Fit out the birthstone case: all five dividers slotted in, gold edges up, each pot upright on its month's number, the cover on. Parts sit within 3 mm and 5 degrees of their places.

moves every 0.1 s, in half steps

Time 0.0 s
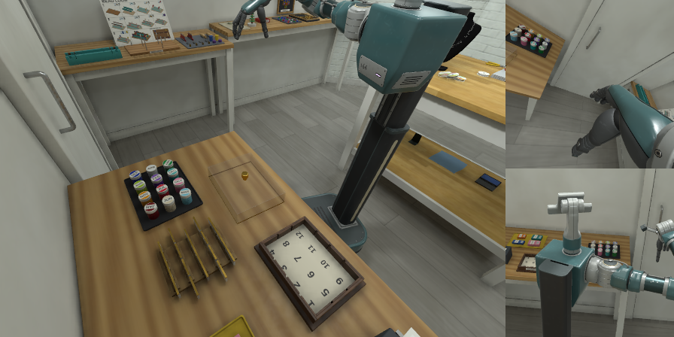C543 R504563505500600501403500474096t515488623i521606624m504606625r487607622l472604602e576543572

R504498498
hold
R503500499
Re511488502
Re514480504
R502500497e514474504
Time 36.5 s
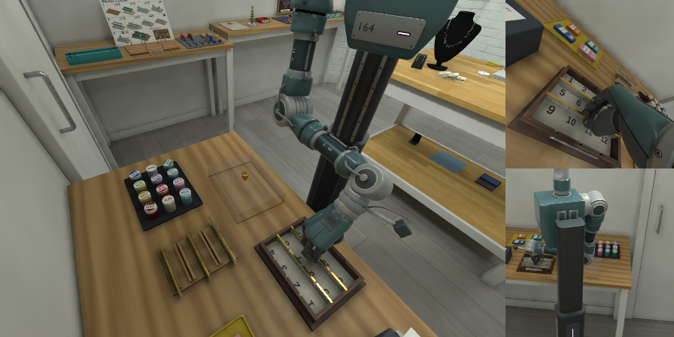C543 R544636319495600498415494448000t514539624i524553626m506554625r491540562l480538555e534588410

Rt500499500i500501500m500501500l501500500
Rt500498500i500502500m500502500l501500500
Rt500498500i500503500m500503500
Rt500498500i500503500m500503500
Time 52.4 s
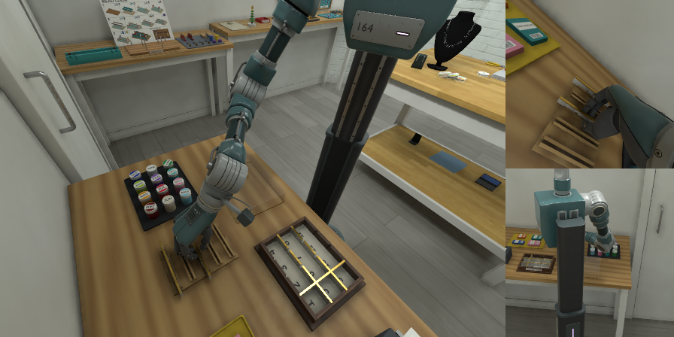C543 R471636322500600499419500442012t515534624i524561626m506561625r490540566l479539559e501580420

Rt500505500i500494500m500495500
R501500498i500493500m500495500
Rt500505500i500493499m500495500
Rt500505500i500497499m500495500
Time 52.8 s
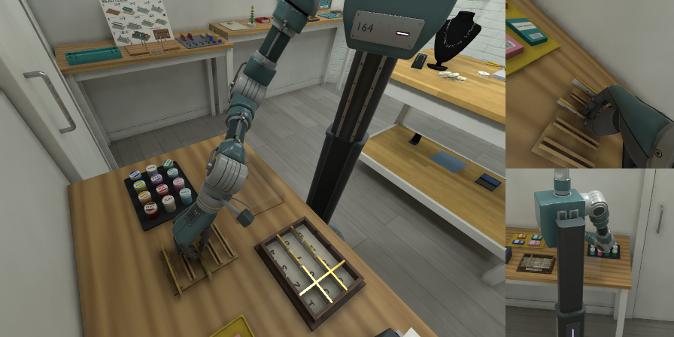C543 R470636322500600499419500442002t515538625i524555626m506555625r490540566l479539559e501580420

Rt500502499i499497499m500499500
Rt501507497i498495498m500498498r500500499
Rt502512495i498492497m500496497r500500497l500500498
Rt502515495i498491497m499494497l501500497
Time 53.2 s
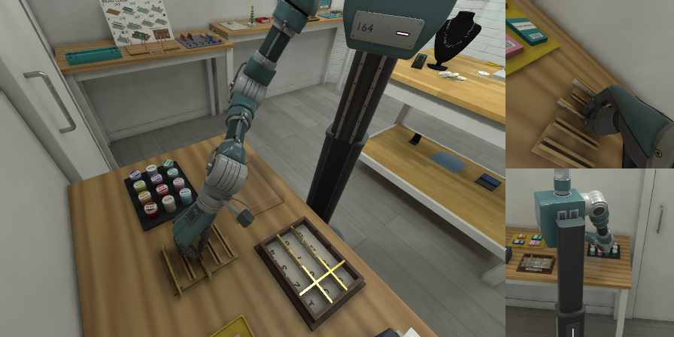C543 R470636322500600499419500442000t515539624i524554626m506554625r490540565l479539559e501580420

Rt502514495r500500497
Rr500500497l501501497
Rm500495497l501499498
Ri498493497
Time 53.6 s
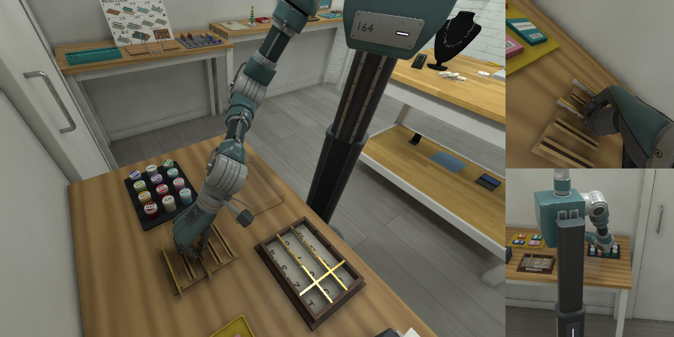C543 R470636322500600499418500442000t515539624i524554626m506554625r490540561l479540555e501580420

hold
hold
Rt501513495
hold
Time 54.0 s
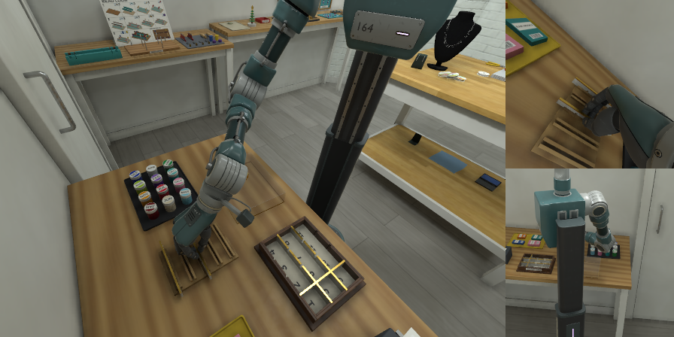C543 R471636322500600499418500442000t515540624i524554626m506554625r490540561l480538555e501580420

hold
hold
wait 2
R506472502
R514448500500498500500
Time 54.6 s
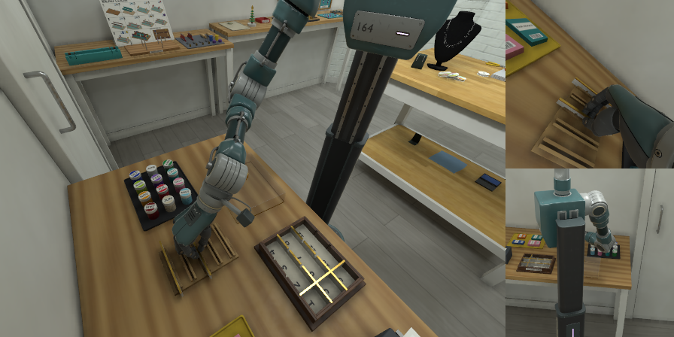C543 R471634322500600499418500442000t515540624i524554626m506554625r490540561l480538555e501580420

R543440496500486500500e486492507
R570446495503472499500
R585460493503454499500
R591476492500438500500
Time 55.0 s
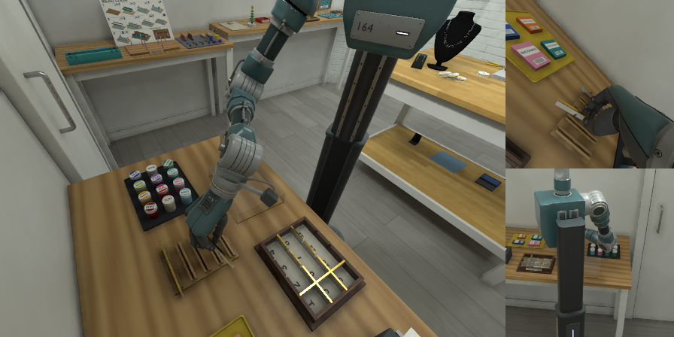C543 R483623321500600500432501427000t515540624i524554626m506554625r490540561l480538555e498578422

R591488494500430500500
R593492493501430498500
R594496491501430498500
R594498491501430498500
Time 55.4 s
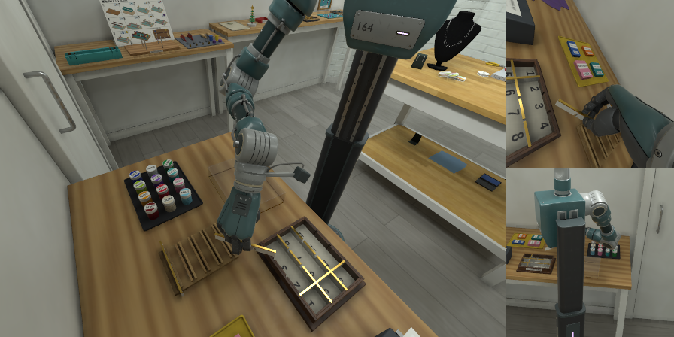C543 R503622319500600502476501403000t515540624i524554626m506554625r490540561l480538555e493576424

R593498493501430498500e472478477
R594500491501430498500e474478467
R594502491500430500500
R595506492500432500500
